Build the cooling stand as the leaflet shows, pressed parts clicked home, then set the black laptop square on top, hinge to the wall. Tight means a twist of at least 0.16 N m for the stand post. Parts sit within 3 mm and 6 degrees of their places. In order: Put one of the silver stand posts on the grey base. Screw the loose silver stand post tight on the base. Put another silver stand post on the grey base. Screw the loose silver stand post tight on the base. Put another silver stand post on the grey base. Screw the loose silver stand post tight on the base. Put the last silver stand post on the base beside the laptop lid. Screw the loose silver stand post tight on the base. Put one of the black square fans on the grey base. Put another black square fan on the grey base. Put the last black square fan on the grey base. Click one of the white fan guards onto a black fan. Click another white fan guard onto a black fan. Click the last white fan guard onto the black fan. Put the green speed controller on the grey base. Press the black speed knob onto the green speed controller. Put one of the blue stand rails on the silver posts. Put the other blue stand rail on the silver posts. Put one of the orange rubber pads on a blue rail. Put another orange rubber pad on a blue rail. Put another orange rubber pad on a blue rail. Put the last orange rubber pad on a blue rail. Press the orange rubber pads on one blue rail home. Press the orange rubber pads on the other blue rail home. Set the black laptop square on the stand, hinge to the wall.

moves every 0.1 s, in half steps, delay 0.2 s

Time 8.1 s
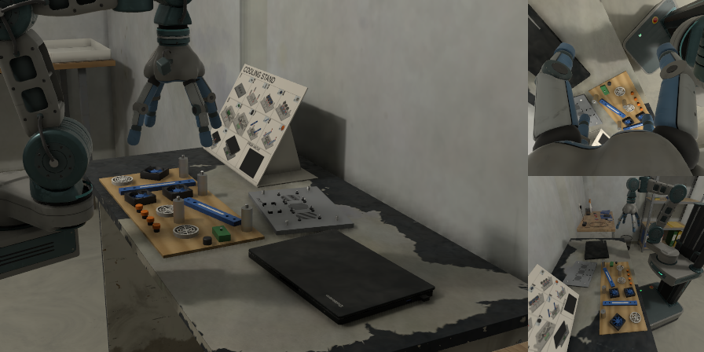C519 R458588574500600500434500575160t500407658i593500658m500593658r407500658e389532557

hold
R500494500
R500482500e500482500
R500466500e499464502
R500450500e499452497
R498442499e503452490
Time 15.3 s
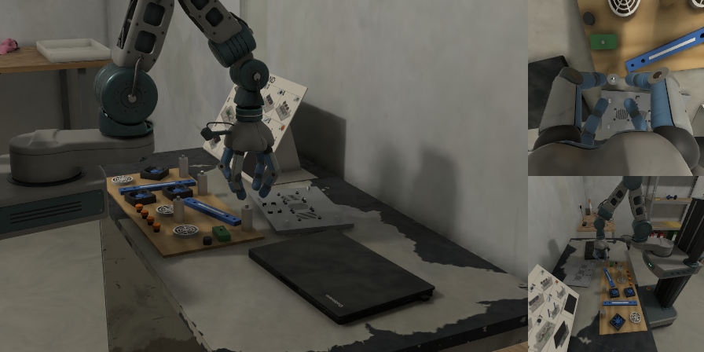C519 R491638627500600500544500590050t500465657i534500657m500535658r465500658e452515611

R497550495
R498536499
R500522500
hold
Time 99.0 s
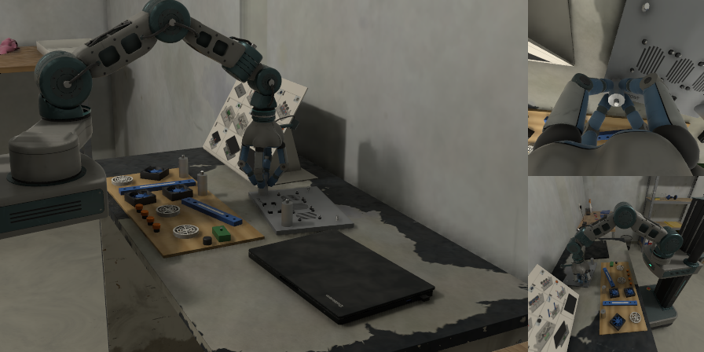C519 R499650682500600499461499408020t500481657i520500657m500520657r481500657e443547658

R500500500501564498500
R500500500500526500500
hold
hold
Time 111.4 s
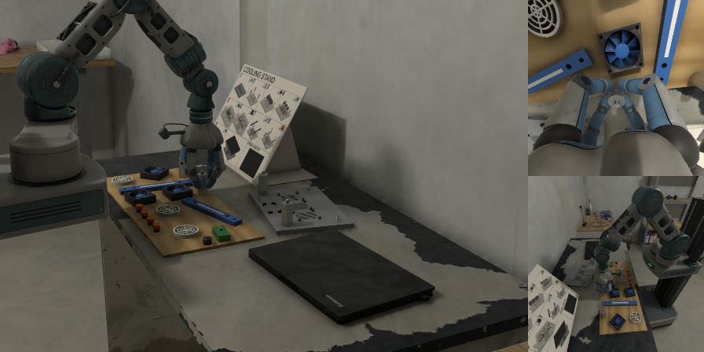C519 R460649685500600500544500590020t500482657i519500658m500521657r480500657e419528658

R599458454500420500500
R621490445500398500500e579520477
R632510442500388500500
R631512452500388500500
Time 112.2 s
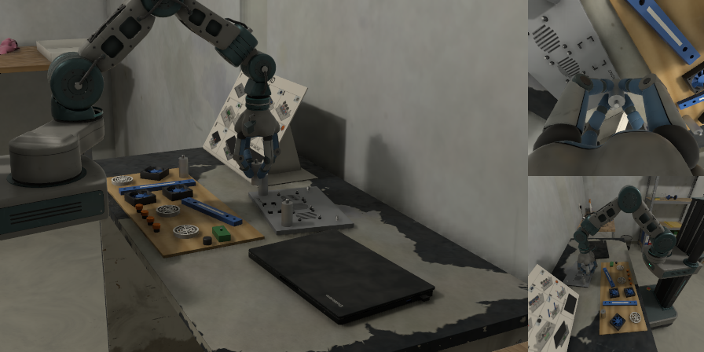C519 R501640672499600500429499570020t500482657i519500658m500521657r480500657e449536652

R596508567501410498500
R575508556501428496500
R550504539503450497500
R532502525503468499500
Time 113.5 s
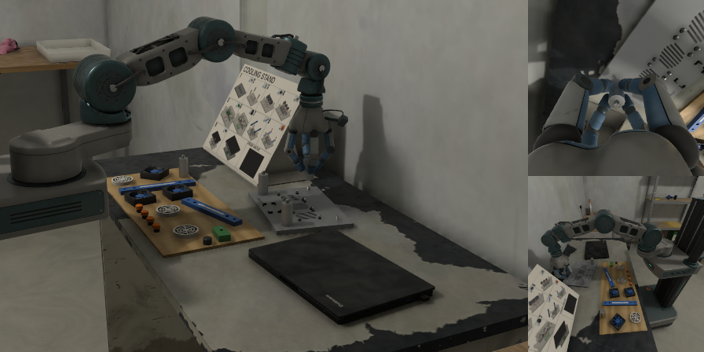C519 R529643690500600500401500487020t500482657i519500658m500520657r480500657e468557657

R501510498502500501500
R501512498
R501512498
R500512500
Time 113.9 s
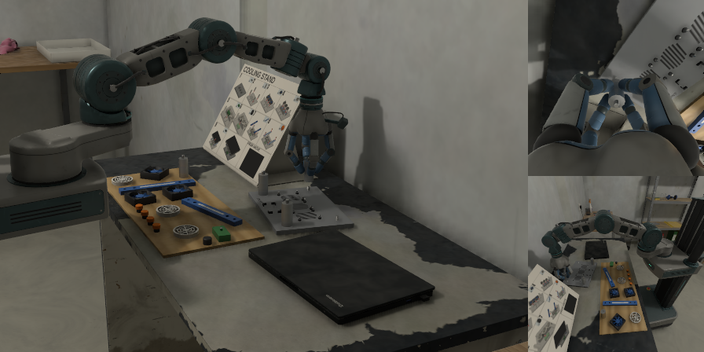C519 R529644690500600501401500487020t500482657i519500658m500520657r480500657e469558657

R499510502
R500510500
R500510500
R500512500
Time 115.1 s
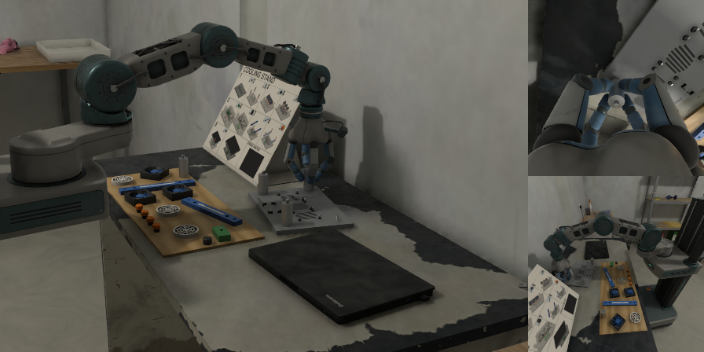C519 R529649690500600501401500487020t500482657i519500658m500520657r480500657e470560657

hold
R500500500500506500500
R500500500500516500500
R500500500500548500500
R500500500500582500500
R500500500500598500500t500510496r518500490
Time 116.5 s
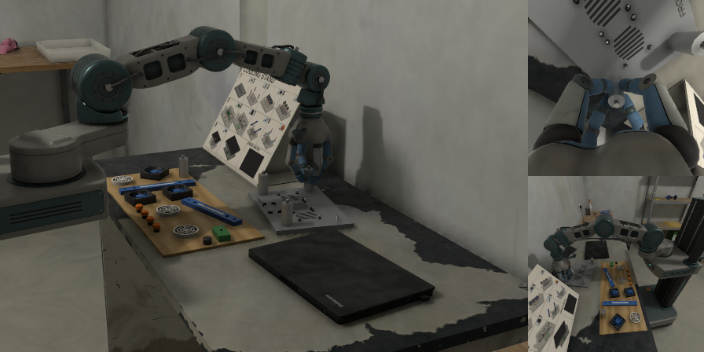C519 R529649690500600500481500598020t500481657i519500658m500520657r481500657e468563658

R502500501500602500500
R502500501500600500500
R502500501500600500500
R504500501500602500500e498510499
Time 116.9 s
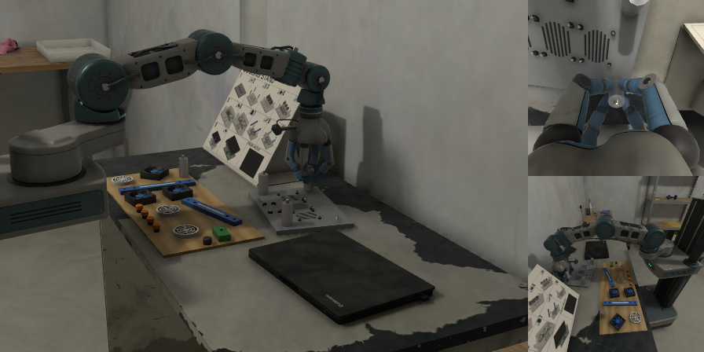C519 R529650690499600500552500586020t500481657i519500658m500520657r481500657e467565659

R504500501500602500500
R504500501501602498500
R504500501501594498500e495512503
R503500499500560500500
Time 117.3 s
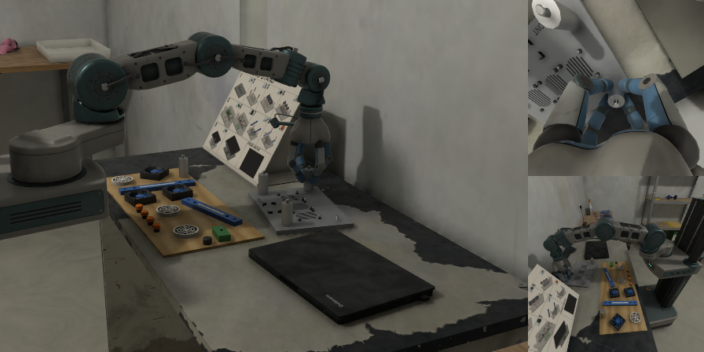C519 R529650690499600500596501529020t500481657i519500658m500520657r480500657e467566659

R504500499500524500500
hold
hold
R500500500500500500500
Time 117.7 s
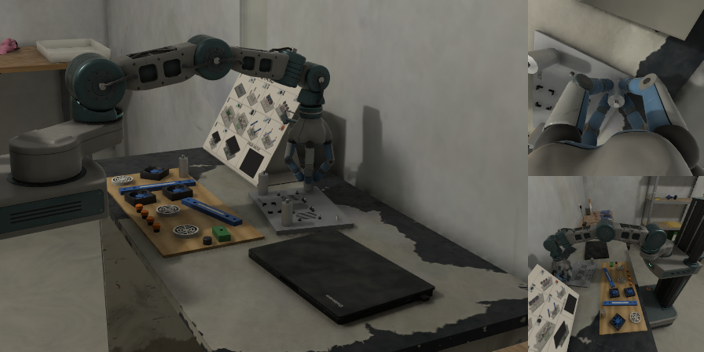C519 R529650690499600500600501493020t500481657i519500658m500520657r480500657e466568659

hold
hold
hold
R503500499500492500500t500509496i484499492m501485493r516499492
R504500499501480498500t500504498i493500497m500494497r507500497
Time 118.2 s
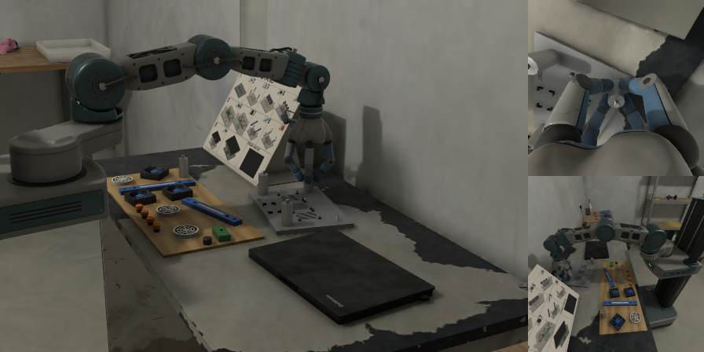C519 R529650690499600500600501493020t500481657i519500658m500520657r480500657e466568659

R504500499501448498500t500499500i501500500m500501500r499500500
R504500499501416498500t500497500i503500500m500503500r497500500
R504500499500396500500t500496500i505500500m500505500r495500500e501498498
R503500499500392500500t500493499i507500499m500507500r494500499
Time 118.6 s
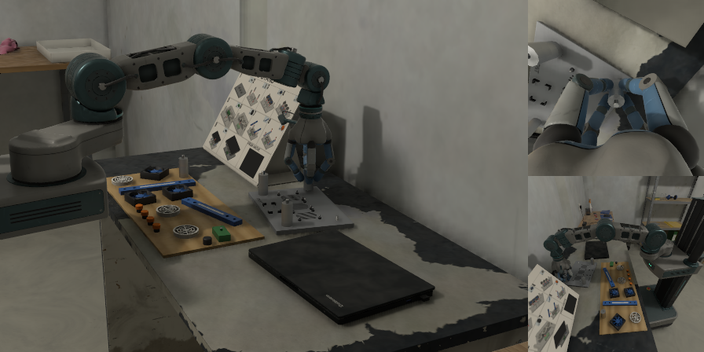C519 R529649690500600500598500518023t500480658i521500658m500521657r479500657e467566659

R500500500500392500500t500494499m500504500r496500500
R498500499500394500500t500497500i503500500
R498500499500394500500
R500500500500394500500e501496498
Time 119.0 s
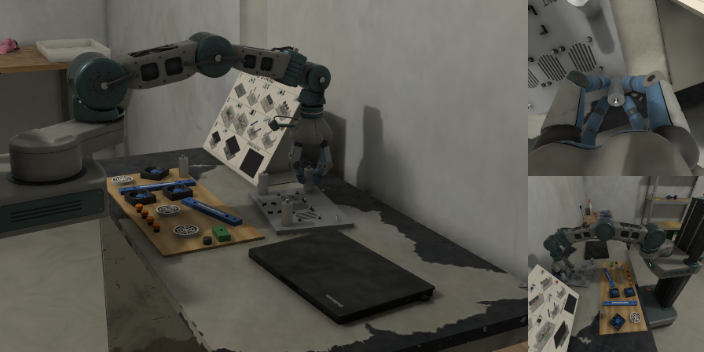C519 R529650690500600500558500582036t500472657i527500657m500527657r474500657e468565658

R500500500500394500500
R500500500500394500500m500500501
R500498500501394498500
R500498500501394498500e499496502
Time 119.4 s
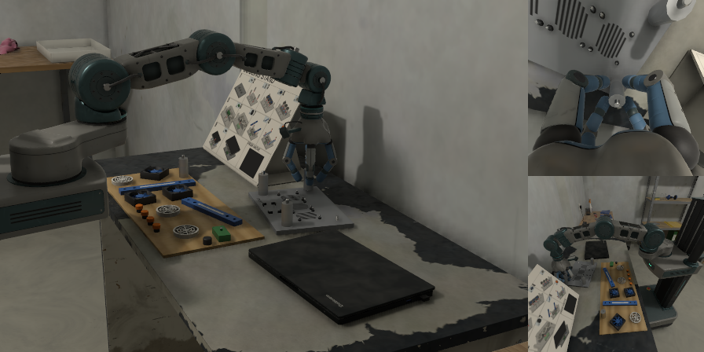C519 R529650690499600500485500599035t500473658i528500658m500527657r473500657e468564658

R500500500500394500500
R500500500500394500500
R500500500500394500500
R500498500501394498500
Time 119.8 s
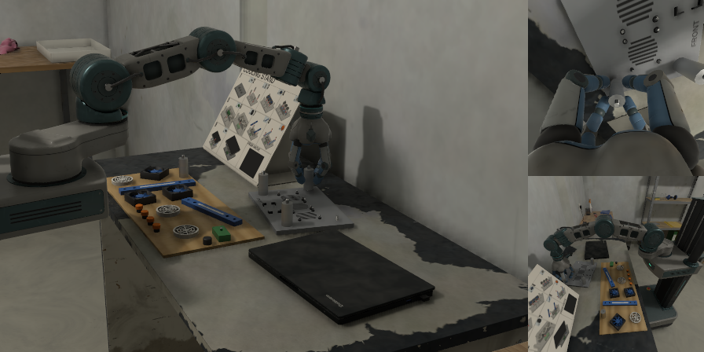C519 R529650690500600500420499561035t500473658i528500658m500527658r473500657e469562658

R500500500500392500500
R501500498500400500500e503498499
R500500500500436500500
hold
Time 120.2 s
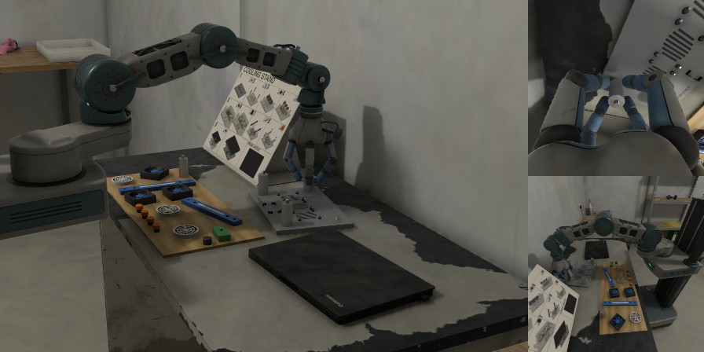C519 R529650690499600500401500488035t500473658i528500658m500527658r473500657e470561657

R500500500
hold
hold
R500500500500506500500t500512500i488500500m500488500r511500500
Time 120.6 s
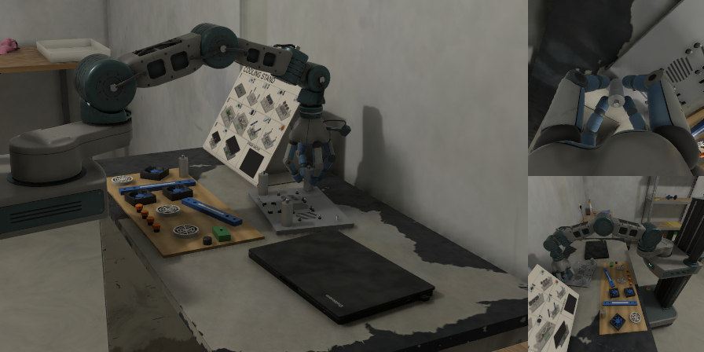C519 R529650690500600500405500470035t500473658i528500658m500527658r473500657e470561657

R500500500500518500500t500503499i495500498m500494498r504500499
R500500500500550500500t500504500i496500500m500495500r503500500
R500498500500584500500t500501500i497500500m500499499
R500500500500600500500t500506499i492500498m500491497r508500498
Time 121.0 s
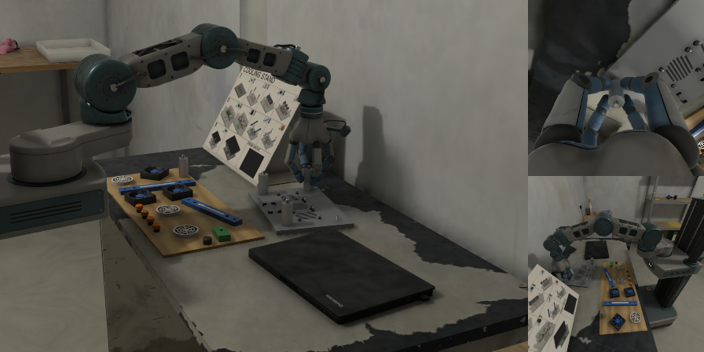C519 R529650690500600500402500479024t500479657i521500657m500522658r478500657e470561657

R500500500500604500500t500510496i486500494m500484493r515500494
R500500500500604500500t500512494i482500490m500479490r519500491e492512504
R500500500500604500500r517500491
R500500500500604500500
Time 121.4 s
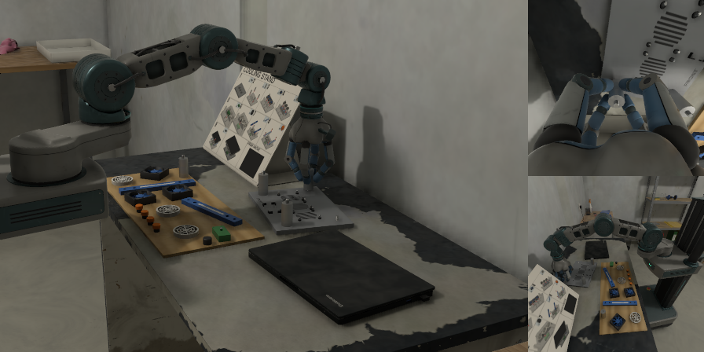C519 R529649690500600500412500548021t500481657i520500657m500521658r480500657e469562658

R502500501500604500500t500510495
R501500503500604500500
R501500503500604500500e499510504
R502500501500604500500
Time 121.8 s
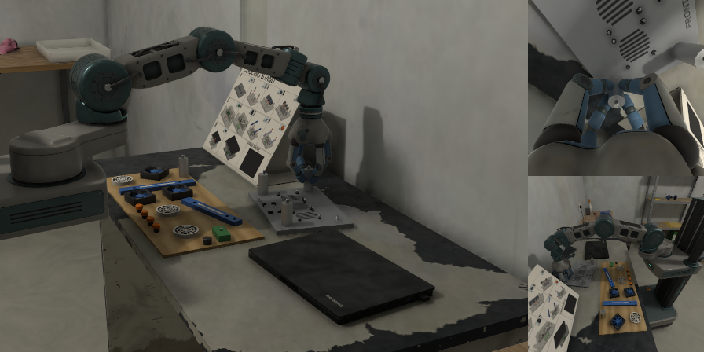C519 R529650690500600500469500595020t500482657i519500657m500521658r480500657e468563658

R502500501500606500500
R504500501500606500500e499512502
R504500501500604500500
R504500501500604500500
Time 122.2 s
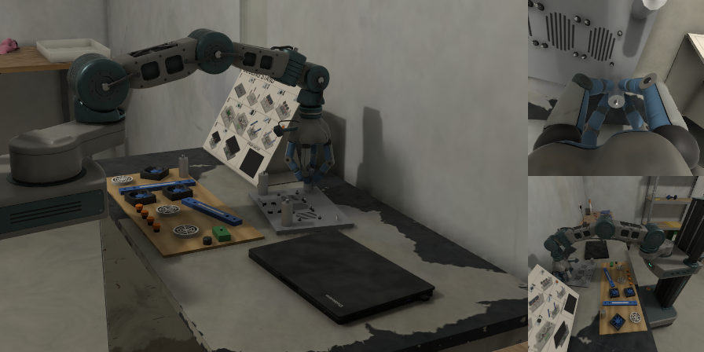C519 R529650690500600500543500590020t500482657i519500657m500520658r480500657e467565659

R504500501500604500500e497512501
R504500501500604500500
R504500499500598500500
R504500499500564500500
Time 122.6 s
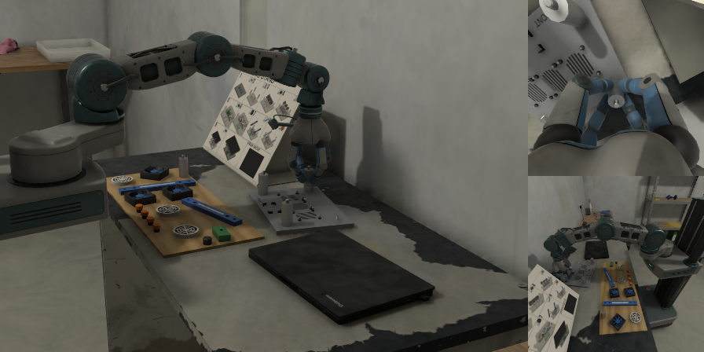C519 R529650690500600500593500537020t500481657i519500657m500520658r480500657e466567659

hold
hold
hold
R500500500500500500500
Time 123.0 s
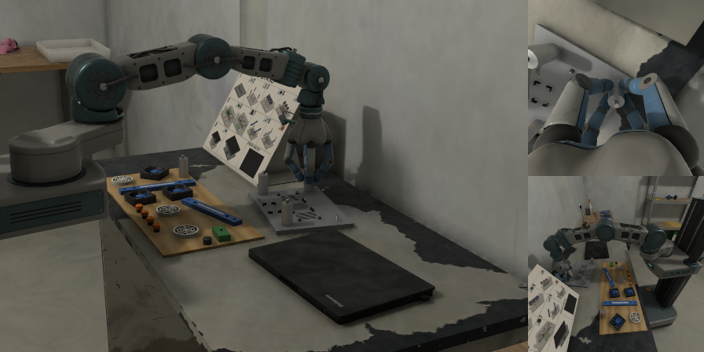C519 R529650690500600500600500500020t500481657i519500657m500520658r480500657e467567659

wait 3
R503500499500494500500t500506497i490500495m501488494r510500495
R505500497502482501500t500501499i498500499m500498499r502500499
R505500497502450501500t500498500i502500500m500502500r498500500
R504500499501416498500t500497500i504500500m500504500r496500500
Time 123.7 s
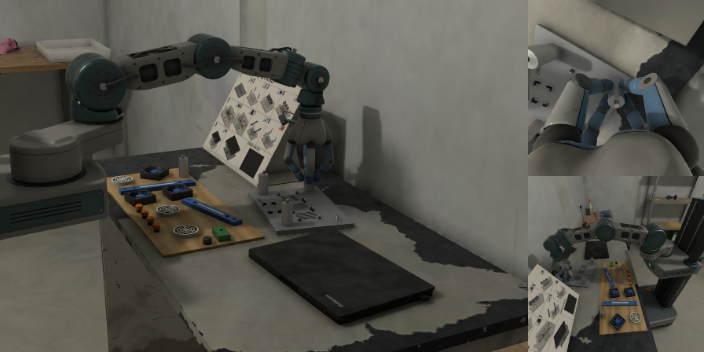C519 R529650690500600500600500503020t500481657i520500657m500521658r480500657e467567659

R503500499501398498500t500495500i506500500m500506500r494500500
R501498498500396500500t500495500i506500500r494500500e503496499
R500500500500396500500t500495500i504500500r497500500
R499500502500396500500t500498500
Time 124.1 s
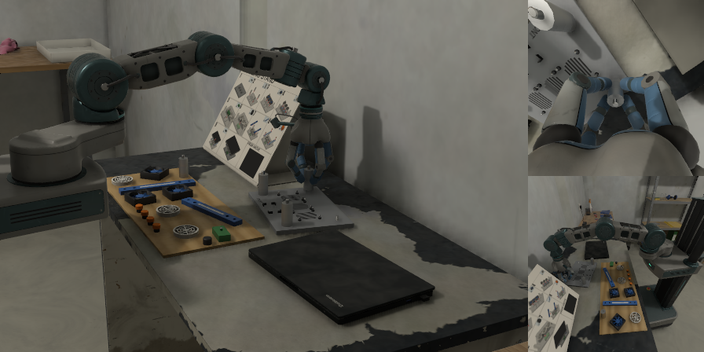C519 R529650690500600500581500558030t500476657i525500657m500525658r475500657e467565658

R498500499500396500500
R500498500500396500500e503494499
R500500500500396500500
R497500501500396500500
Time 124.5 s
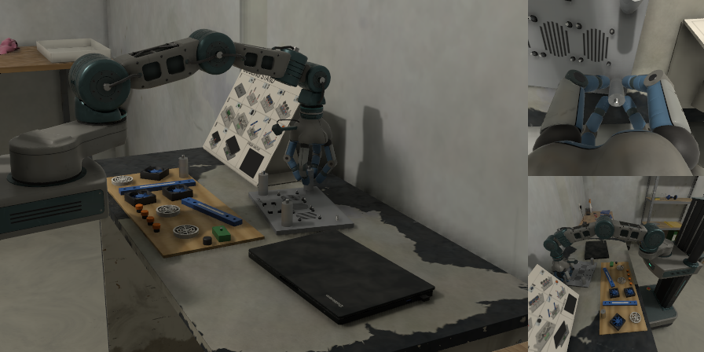C519 R529650690500600501520499598035t500473657i527500657m500527658r473500657e468564658

R498500499500396500500e500496500
R501498498501396498500
R500500500501396498500
R502500501500396500500
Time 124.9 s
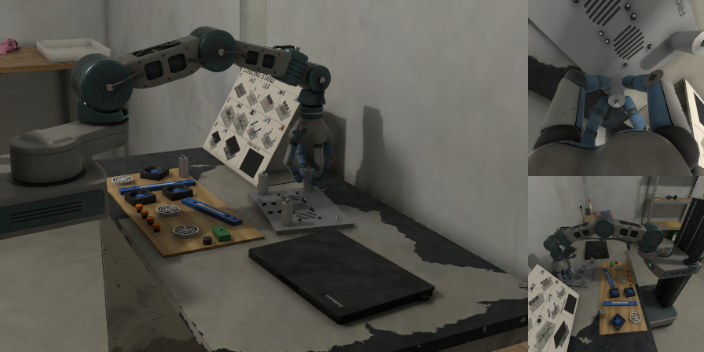C519 R529650690499600500447499585035t500473657i527500657m500527658r473500657e469562658

R500500500500396500500
R500500500500396500500
R498498499500396500500e501494498
R500498500501404498500
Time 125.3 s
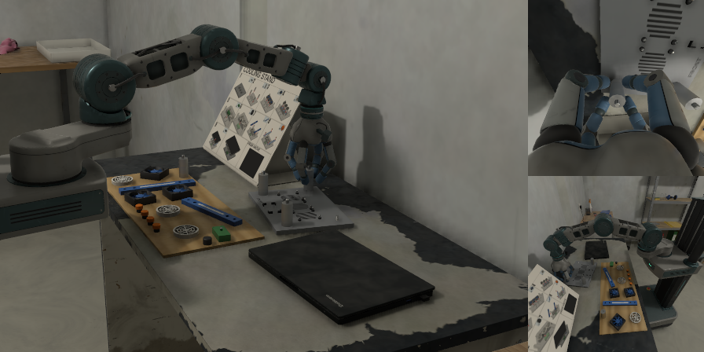C519 R529650690499600500403499526035t500473657i527500657m500527658r473500657e470561657

R500500500501438498500
R500500500500476500500
hold
hold
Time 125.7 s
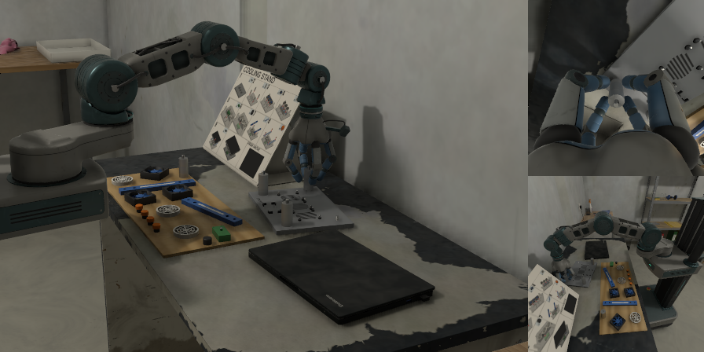C519 R529649690500600500404500471035t500473657i527500657m500527658r473500657e470560657

hold
R500500500500506500500t500511500i489500500m500488499r511500500
R500500500500518500500m500488499
R500500500500550500500t500503500i497500500m500497499r503500500
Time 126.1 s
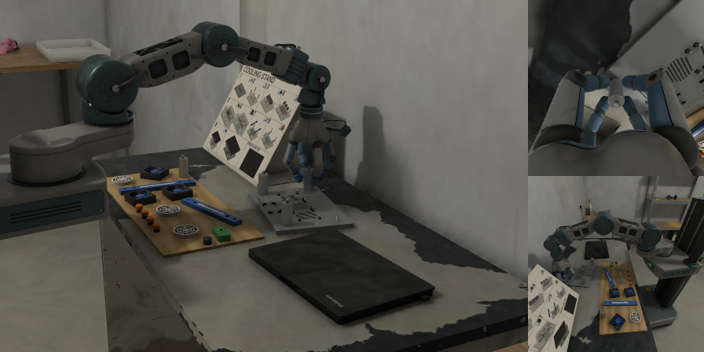C519 R529649690500600500404500471035t500473657i527500657m500527658r473500657e470560657

R500500500500584500500t500501498i496500497m500494496r504500497
R500500500500600500500t500505496i490500494m500487493r511500494
R500500500500604500500t500510494i484500491m500482491r517500491e490512505
R502498501500604500500
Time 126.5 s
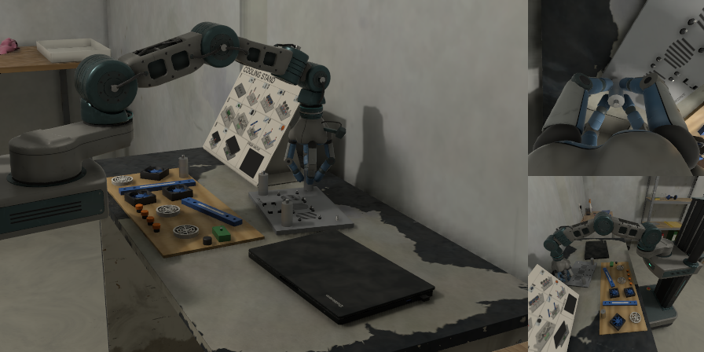C519 R529650690500600500401500514023t500480657i520500657m500521657r479500657e470560657

R502498501500604500500t500508496i486500493r515500492
R502498501500604500500
R502496501500604500500
R502496501500604500500
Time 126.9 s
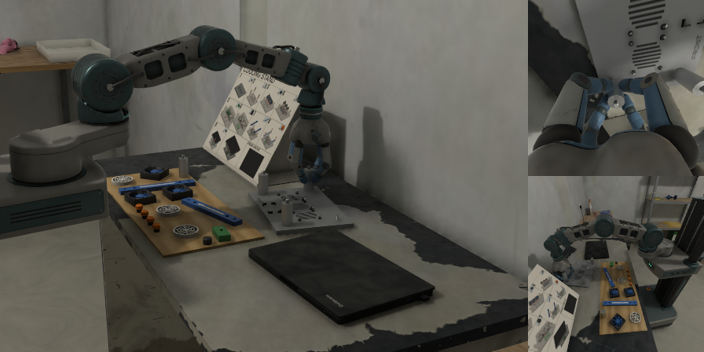C519 R529650690500600501437499577020t500481656i520500656m500520657r480500656e468562658

R502498501500606500500e497510503
R502498501500606500500
R502498501500604500500
R502498501500604500500e499512504
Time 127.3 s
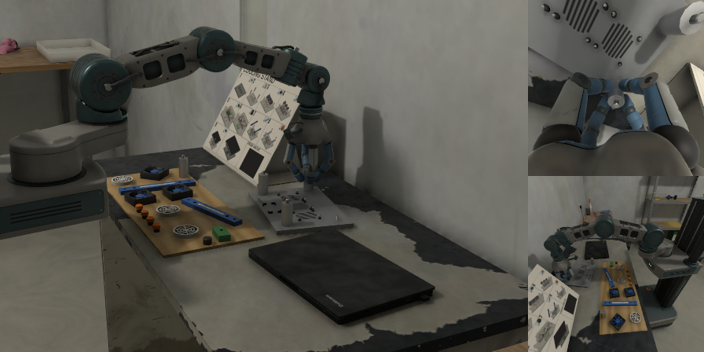C519 R529650690500600501507499600020t500481656i520500656m500520656r480500656e468564658

R502498501500604500500
R503498499500604500500
R503498499500604500500
R503498499500604500500e501512503
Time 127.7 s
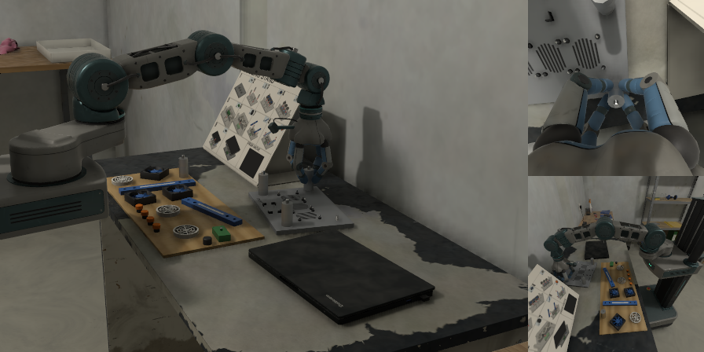C519 R529650690500600500573500568020t500481656i519500656m500520656r480500656e467565659

R503498499500598500500
R503498499500564500500
hold
hold
